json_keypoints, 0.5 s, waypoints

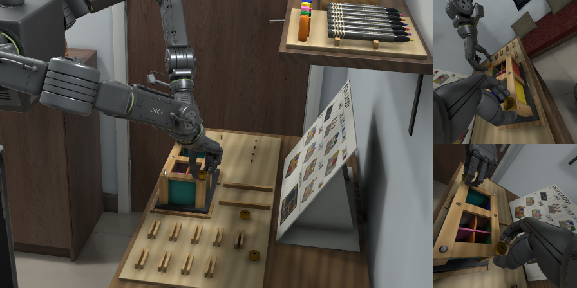R 532 -88 121, -1 0 -100, 57 82 -1, 32, tips 12 17 105, 20 61 105, 6 62 105, -8 34 54, -18 33 48. L 445 93 121, 0 1 -100, -36 93 1, 31, tips 13 -18 104, 21 -61 106, 5 -61 105, -8 -34 54, -18 -33 49. Base. Camera 726 -1442 868, -11 89 -44, 99 14 4
{"right": {"points": [533.0, -87.8, 241.1, 517.7, -109.6, 121.3, 547.0, -66.9, 121.0], "thumb": [12.1, 17.1, 104.7], "index": [20.1, 61.3, 105.0], "middle": [5.5, 61.5, 104.9], "ring": [-8.3, 33.9, 53.7], "little": [-18.3, 33.2, 47.7]}, "left": {"points": [445.2, 92.6, 240.8, 436.0, 117.1, 121.0, 454.5, 69.8, 120.6], "thumb": [13.2, -17.6, 104.2], "index": [20.7, -61.1, 105.7], "middle": [5.3, -60.9, 104.8], "ring": [-8.5, -34.2, 54.4], "little": [-18.2, -33.1, 49.3]}, "base": [0.0, 0.0, 0.000]}

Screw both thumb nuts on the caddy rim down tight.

{"right": {"points": [531.8, -87.0, 240.7, 537.4, -113.0, 120.9, 527.3, -62.7, 120.5], "thumb": [12.3, 17.1, 104.8], "index": [20.0, 60.9, 104.4], "middle": [5.5, 61.6, 104.9], "ring": [-8.3, 33.9, 55.7], "little": [-17.5, 33.1, 49.3]}, "left": {"points": [444.7, 92.5, 239.4, 420.1, 101.1, 119.6, 467.7, 84.1, 119.3], "thumb": [13.5, -17.6, 104.2], "index": [20.6, -61.1, 105.7], "middle": [5.2, -61.0, 104.8], "ring": [-8.5, -34.2, 54.6], "little": [-18.1, -33.1, 49.8]}}
